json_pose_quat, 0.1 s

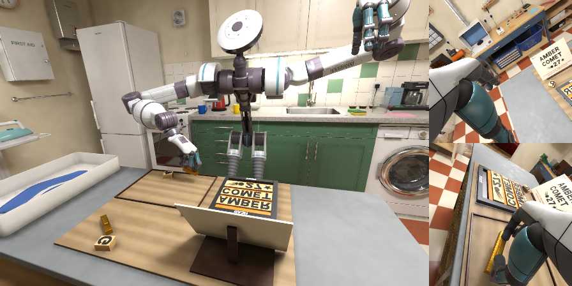R 535 -162 884, 2 -1 -100, 42 91 0, 19, tips 24 30 134, 25 84 135, 8 55 79. L 534 450 1347, 0 0 -100, -100 0 0, 119, tips 21 14 152, 30 -130 154, 6 -130 154. Base. Camera 1287 231 1288, -90 -31 -32, -31 95 -5
{"right": {"position": [0.535, -0.162, 0.884], "rotation": [0.012, 0.213, 0.977, -0.002], "gripper": 0.019, "thumb": [0.024, 0.030, 0.134], "index": [0.025, 0.084, 0.135], "middle": [0.008, 0.055, 0.079]}, "left": {"position": [0.534, 0.450, 1.347], "rotation": [0.000, 0.707, -0.707, -0.002], "gripper": 0.119, "thumb": [0.021, 0.014, 0.152], "index": [0.030, -0.130, 0.154], "middle": [0.006, -0.130, 0.154]}, "base": [0.000, 0.000, 0.000]}

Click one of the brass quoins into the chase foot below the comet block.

{"right": {"position": [0.533, -0.116, 0.888], "rotation": [0.029, 0.170, 0.985, -0.006], "gripper": 0.004, "thumb": [0.026, 0.055, 0.124], "index": [0.030, 0.061, 0.124], "middle": [0.008, 0.056, 0.078]}, "left": {"position": [0.535, 0.450, 1.346]}}
